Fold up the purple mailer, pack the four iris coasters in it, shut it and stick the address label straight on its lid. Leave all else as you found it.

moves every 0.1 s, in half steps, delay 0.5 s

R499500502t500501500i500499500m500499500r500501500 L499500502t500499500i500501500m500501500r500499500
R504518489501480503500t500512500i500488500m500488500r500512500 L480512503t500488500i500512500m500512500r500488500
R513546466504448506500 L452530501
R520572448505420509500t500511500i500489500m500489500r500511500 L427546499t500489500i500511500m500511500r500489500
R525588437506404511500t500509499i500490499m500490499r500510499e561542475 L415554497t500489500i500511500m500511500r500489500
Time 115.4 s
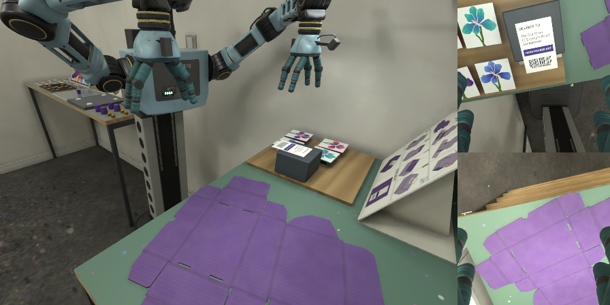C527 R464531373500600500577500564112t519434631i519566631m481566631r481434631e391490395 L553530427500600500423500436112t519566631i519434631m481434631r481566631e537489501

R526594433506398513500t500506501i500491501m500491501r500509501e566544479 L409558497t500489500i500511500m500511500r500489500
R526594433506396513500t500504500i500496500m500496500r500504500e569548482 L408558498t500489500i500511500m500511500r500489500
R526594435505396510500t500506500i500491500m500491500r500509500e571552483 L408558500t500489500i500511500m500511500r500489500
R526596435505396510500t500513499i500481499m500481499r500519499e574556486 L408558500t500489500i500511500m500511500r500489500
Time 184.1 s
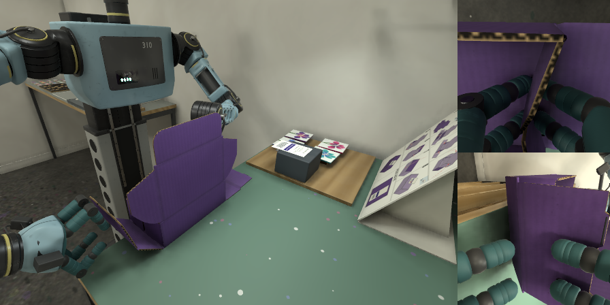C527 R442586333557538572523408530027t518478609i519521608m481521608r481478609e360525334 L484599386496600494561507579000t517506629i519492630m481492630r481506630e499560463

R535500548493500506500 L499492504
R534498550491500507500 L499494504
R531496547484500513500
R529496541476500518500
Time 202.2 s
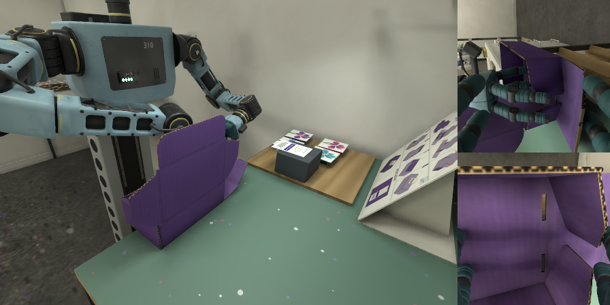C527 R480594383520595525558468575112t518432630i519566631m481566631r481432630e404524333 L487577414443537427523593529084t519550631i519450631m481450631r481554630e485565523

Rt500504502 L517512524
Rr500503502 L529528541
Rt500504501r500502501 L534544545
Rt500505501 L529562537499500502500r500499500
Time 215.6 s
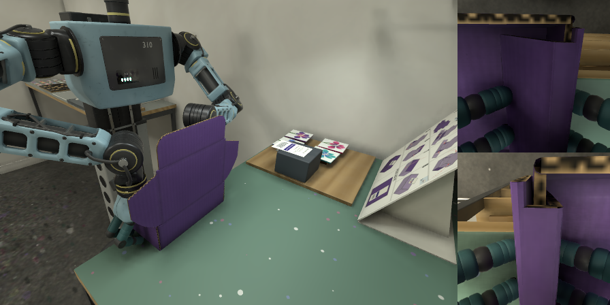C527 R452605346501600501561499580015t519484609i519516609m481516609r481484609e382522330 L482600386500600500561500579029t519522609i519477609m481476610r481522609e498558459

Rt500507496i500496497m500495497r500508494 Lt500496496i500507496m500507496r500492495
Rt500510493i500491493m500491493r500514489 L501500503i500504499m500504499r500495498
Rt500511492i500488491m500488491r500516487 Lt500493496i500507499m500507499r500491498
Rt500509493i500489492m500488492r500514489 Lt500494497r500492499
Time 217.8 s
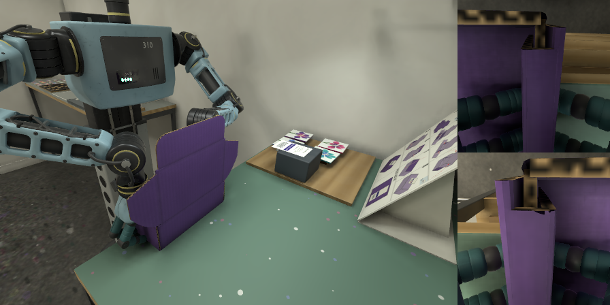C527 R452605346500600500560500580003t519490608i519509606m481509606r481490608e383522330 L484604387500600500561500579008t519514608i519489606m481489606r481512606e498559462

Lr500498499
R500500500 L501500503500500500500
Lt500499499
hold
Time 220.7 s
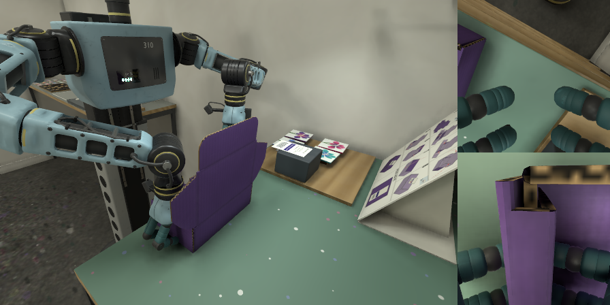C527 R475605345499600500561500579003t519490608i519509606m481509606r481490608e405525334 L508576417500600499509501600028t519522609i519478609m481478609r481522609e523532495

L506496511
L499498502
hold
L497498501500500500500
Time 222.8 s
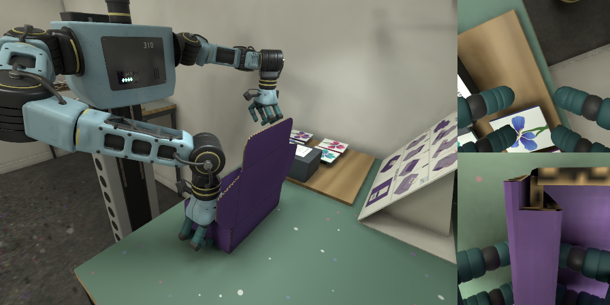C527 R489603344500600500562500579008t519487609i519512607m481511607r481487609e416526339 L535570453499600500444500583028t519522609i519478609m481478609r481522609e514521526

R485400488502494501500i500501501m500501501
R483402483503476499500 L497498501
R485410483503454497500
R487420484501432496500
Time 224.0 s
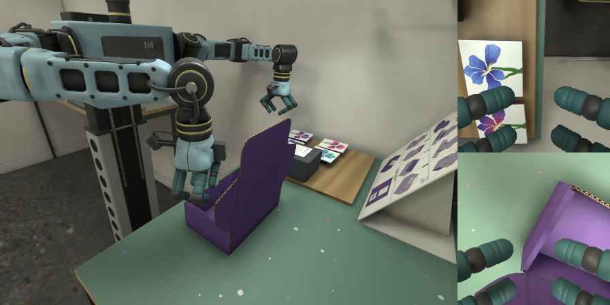C527 R486568340504600503506497600028t519478609i519522609m481522609r481478609e407511333 L547568468500600500422500563028t519522609i519478609m481478609r481522609e509515535

R490438487502412494500e503478503
R493456491501436496500
R495476496
hold
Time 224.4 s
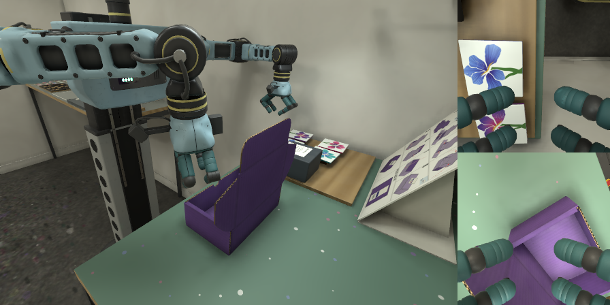C527 R485557338505600508454495589028t519478609i519522609m481522609r481478609e406508333 L547568468500600500422500563028t519522609i519478609m481478609r481522609e509515535

hold
hold
hold
hold
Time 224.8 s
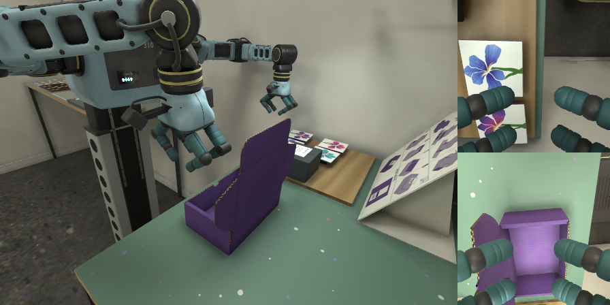C527 R484549336504599510423496564028t519478609i519522609m481522609r481478609e406505333 L547568468500600500422500563028t519522609i519478609m481478609r481522609e509515535

hold
L496498500
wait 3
Lt500502503i500498503m500498503r500502503
Lt500511513i500489513m500489513r500511513
Lt500525520i500473521m500473521r500527521
Lt500537519i500464520m500464520r500536520
Lt500533511i500466512m500466512r500533512
Lt500520503i500480504m500480504r500520504
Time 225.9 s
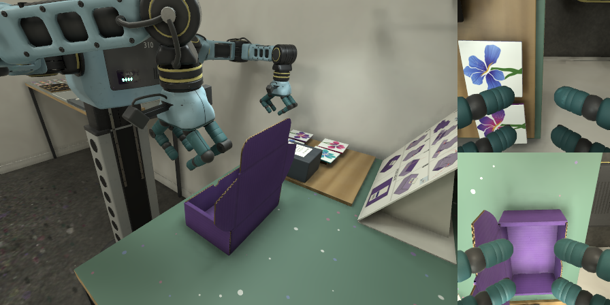C527 R484549336504599510422496563028t519478609i519522609m481522609r481478609e406505333 L547568468500600500422500563028t519523609i519478609m481478609r481522610e509515535

Lt500508500i500488500m500488500r500511500
Lt500502499r500505499
hold
Rt500498503i500501503m500502503r500499503
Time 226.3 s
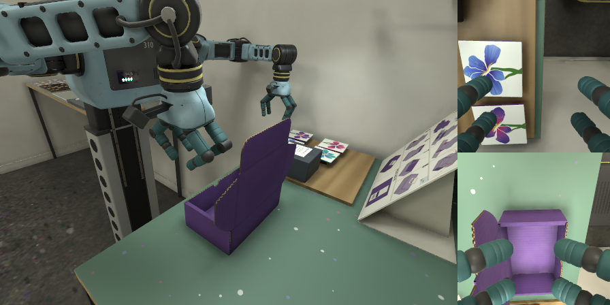C527 R484549336504599510422496563028t519478609i519522609m481522609r481478609e406505333 L547568468500600500422500563096t519558632i519446631m481446631r481555632e509515535

Rt500489513i500511513m500511513r500489513
Rt500475520i500527521m500527521r500473521
Rt500463519i500536520m500536520r500464520
Rt500467510i500533512m500533512r500467512
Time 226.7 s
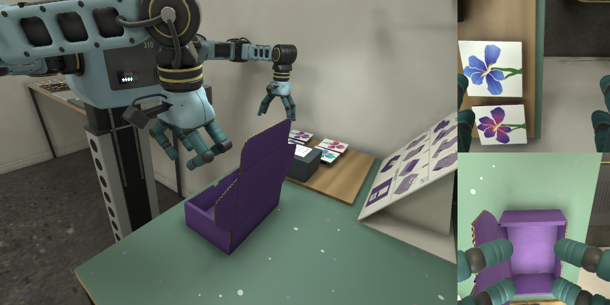C527 R484549336504599510422496563028t519478609i519522609m481522609r481478609e406505333 L547568468500600500422500563112t519566631i519434631m481434631r481566631e509515535

Ri500520504m500520504r500480504
Ri500511500m500511500r500489500
Ri500505499m500505499
hold
B504500500
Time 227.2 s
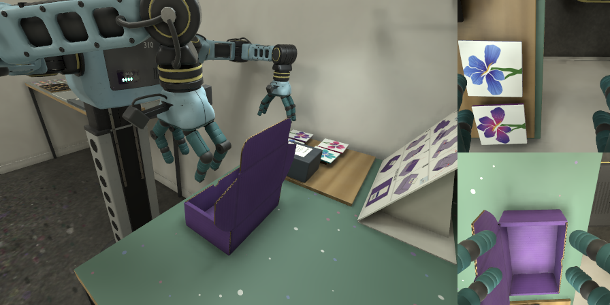C527 R484549336504599510422496563086t519448631i519549630m481549630r481450630e406505333 L547568468500600500422500563112t519566631i519434631m481434631r481566631e509515535

B514501501
B526503502
B533504503
B533503503
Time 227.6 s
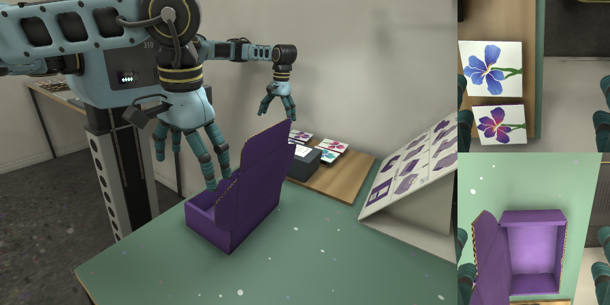C527 R484549336504599510422496563112t519434631i519565631m481565631r481435631e406505333 L547568468500600500422500563112t519566631i519434631m481434631r481566631e509515535

B525502502
B512501501
hold
hold
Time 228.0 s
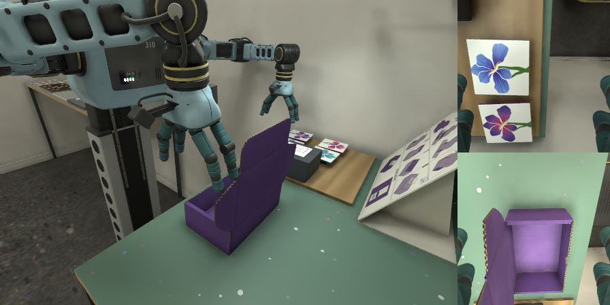C527 R490548332504599510422497562112t519434631i519566631m481566631r481434631e415505328 L553567465500600500422501562112t519566631i519434631m481434631r481566631e517515530

hold
hold
hold
hold
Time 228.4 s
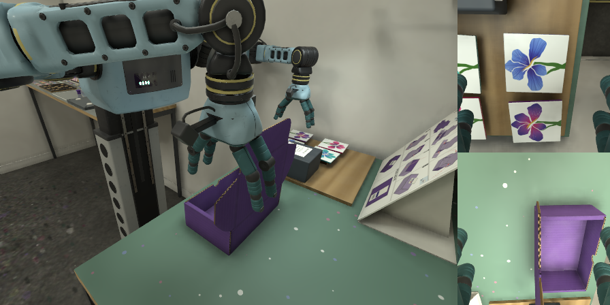C527 R500549327503599510422496562112t519434631i519566631m481566631r481434631e420505324 L562568460500600500421500562112t519566631i519434631m481434631r481566631e521514527

R493496502
hold
hold
hold
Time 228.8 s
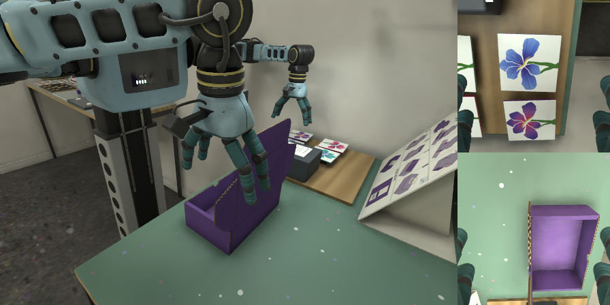C527 R499549328503599510422496562112t519434631i519566631m481566631r481434631e421505324 L560568460500600500421500562112t519566631i519434631m481434631r481566631e522515527

R499506497500502500500t500504500i500495500m500495500r500505500 L501518496t500497500i500504500m500504500r500497500
R497508497499502497500t500512500i500487500m500488500r500512500 L502534494t500495502i500506502m500506502r500494502
R495508496499502497500t500512500m500488500 L503546493t500497500i500503500m500503500r500497500
Rt500511500i500488500m500489500r500511500 L503548493500502500500t500494501i500508502m500508502r500492502
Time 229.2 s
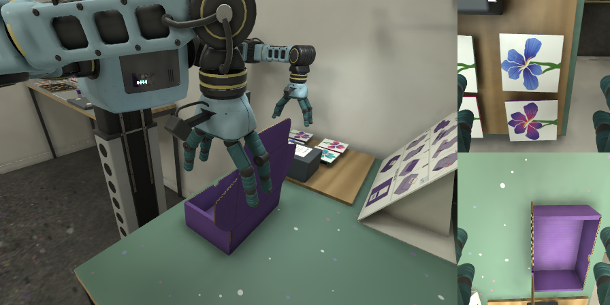C527 R499548328504599510422497562112t519434631i519566631m481566631r481434631e421505324 L560568461500600500421500562112t519566631i519434631m481434631r481566631e522515527

Rt500511500i500489500m500489500r500511500 L500536494t500501499i500500499m500499499r500501499
Rt500511500i500488500m500489500r500511500 Lt500497501i500505501m500505501r500495501
Rt500511500i500488500m500489500r500511500 Lt500503499i500497498m500497498r500503498
Rt500511500i500488500m500489500r500511500
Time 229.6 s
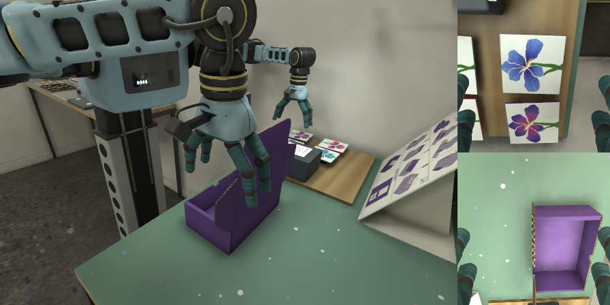C527 R499549327504599510422497563101t519442631i519559631m481559631r481441632e420505324 L561571460500600500421500562109t519563632i519437632m481437632r481563632e522516526

Rt500512500i500488500m500489500r500511500 Lr500504499
Rt500512500i500488500m500489500r500511500
Rt500512500i500488500m500488500r500512500 L498508499i500499500m500499500
Rt500505500i500489500m500488500r500512500 L498536499500502500500
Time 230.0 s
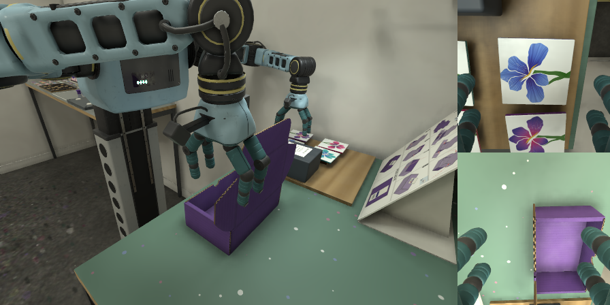C527 R499550327505599510422498563074t519455631i519546631m481547631r481453631e420506324 L561577459500600500422500563103t519560632i519441633m481440633r481559632e523517525

Rt500506500i500495500m500495500r500505500 L496564499
Ri500495500m500494500r500506500 L496574499
Rt500504499i500496499m500495499r500505499 L496568500
Rt500502500i500498500m500498500r500503500 L496552500
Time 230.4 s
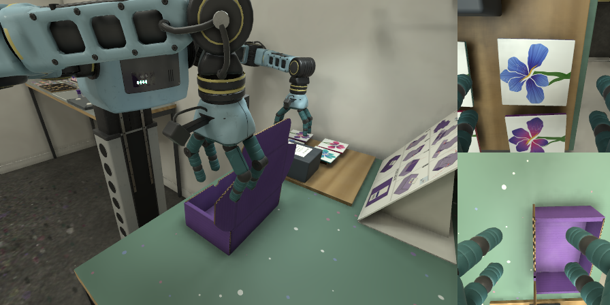C527 R499550327505599510422498563047t519469631i519532631m481535631r481465632e420506324 L561577459500600500422500563109t519563631i519438631m481438631r481563631e523517525

Rm500498500r500502500 L496534500
Rm500499500r500501500 L497518501
hold
hold
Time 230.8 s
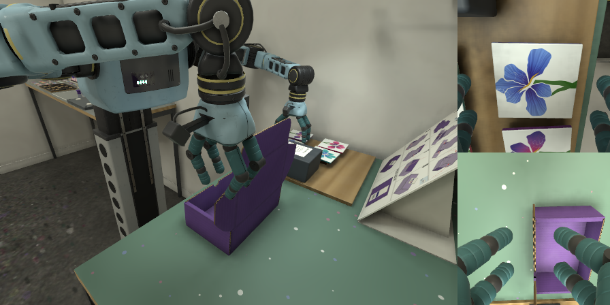C527 R499550327505599510422498563033t519476631i519525631m481526632r481474632e420506324 L561587459499600500423499563109t519563631i519437631m481437631r481563631e523520524

hold
Lt500497500i500502500m500502500r500498500
Lt500487500i500512500m500512500r500489500
Lr500489500
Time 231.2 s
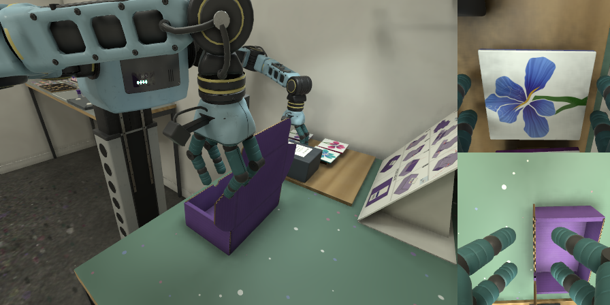C527 R499550327505599510422498563030t519477631i519523631m481524631r481476631e420506324 L561593459500600500423500563109t519563631i519437631m481437631r481563631e523521524

Lt500489500i500511500m500511500r500489500
Lt500499500i500500499m500499500r500499500
Lt500494501i500508501m500507501r500495501
Lt500489501i500517502m500516502r500487502
Lt500486501i500523502m500522502r500481502
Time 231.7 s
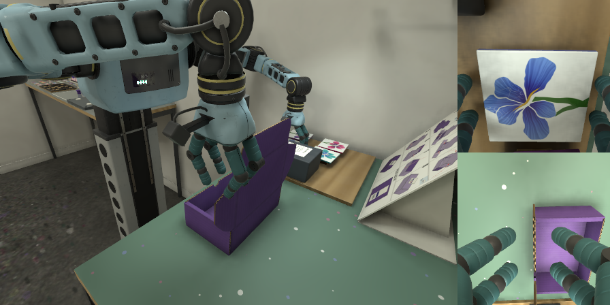C527 R499550327505599510422498563030t519477631i519523631m481523631r481477631e420506324 L561593459500600500423500563097t519555631i519443631m481443632r481558632e523521524

Li500521502
hold
Lm500519501
hold
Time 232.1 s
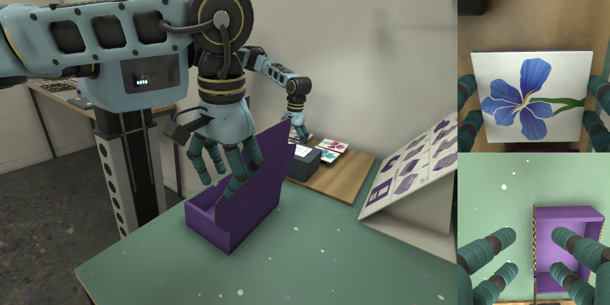C527 R499550327505599510422498563030t519477631i519523631m481523631r481477631e420506324 L561593459500600500423500563091t519552631i519445631m481446631r481554632e523521524

hold
L498488499
L498472499
L498440499
L496412499500502500500
L492398493500510500500
L488402482500522500500
L479422466500538500500
